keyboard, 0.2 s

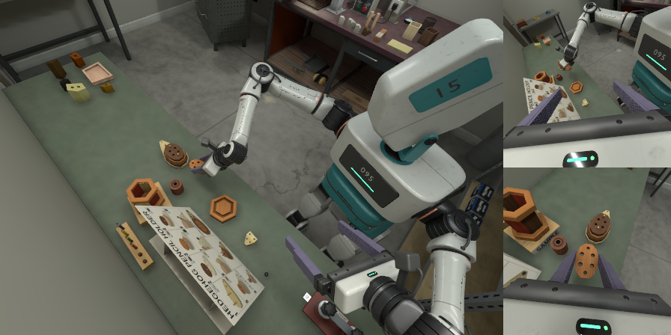R -157 824 531, -57 77 29, 44 -1 90, 53. L 185 523 162, -31 60 74, 94 10 31, 128. Base. Camera 1789, 6 84 54, 100 -7 0

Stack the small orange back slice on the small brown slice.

R> a36 f1 w29 e5 x10
